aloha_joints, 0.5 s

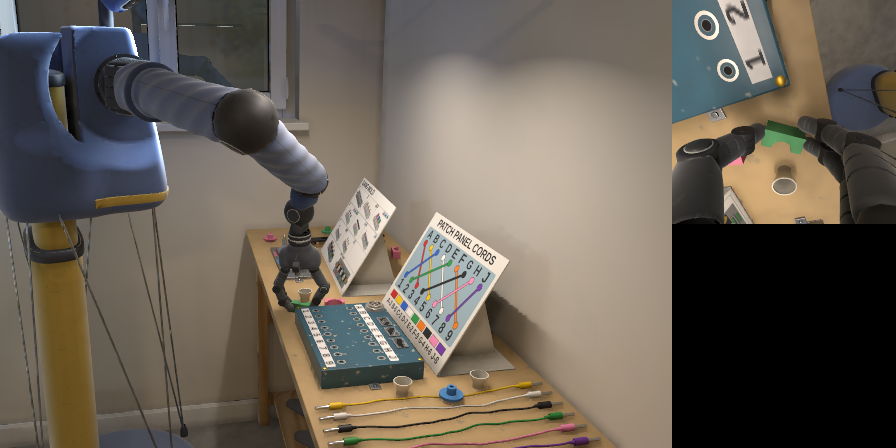R joints 87 83 -119 130 -59 -19 -14, 436 -461 893, 6 8 -99, -81 58 0, 45, tips 0 -36 176, 15 27 177, -15 37 178. Torso joints 849. Base. Camera -225 -1920 1566, 45 85 -27, 89 -46 2
[1.523, 1.450, -2.084, 2.273, -1.024, -0.339, -0.241, 0.29, 0.000, -0.036, 0.176, 0.015, 0.027, 0.177, -0.015, 0.037, 0.178, 0.849, 0.000, 0.000, 0.000]

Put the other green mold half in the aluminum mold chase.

[1.552, 1.451, -2.042, 2.315, -1.094, -0.316, -0.167, 0.19, 0.000, -0.026, 0.174, 0.015, 0.026, 0.177, -0.015, 0.025, 0.176, 0.849, 0.000, 0.000, 0.000]
